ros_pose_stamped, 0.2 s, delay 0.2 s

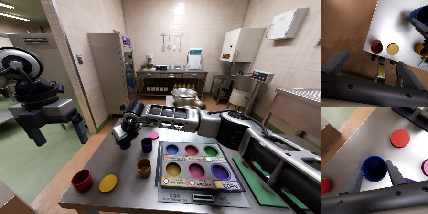R 516 135 83, 37 38 -85, 71 -70 0, 52. L 388 266 203, 0 0 -100, 0 -100 0, 110. Base. Camera 132 -6 431, 89 -6 -45, -7 -100 0
right_pose: {position: {x: 0.5160, y: 0.1352, z: 0.0825}, orientation: {x: -0.887, y: -0.370, z: -0.255, w: 0.107}}
right_gripper: {position: 0.0522}
left_pose: {position: {x: 0.3882, y: 0.2660, z: 0.2026}, orientation: {x: -1.000, y: -0.001, z: 0.001, w: 0.000}}
left_gripper: {position: 0.1100}
base: {forward: 0.0000, left: 0.0000, turn_left: 0.000}

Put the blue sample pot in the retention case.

right_pose: {position: {x: 0.5079, y: 0.0609, z: 0.1198}, orientation: {x: -0.887, y: -0.371, z: -0.254, w: 0.106}}
right_gripper: {position: 0.0485}
left_pose: {position: {x: 0.3878, y: 0.2657, z: 0.2026}, orientation: {x: -1.000, y: -0.001, z: 0.001, w: 0.001}}
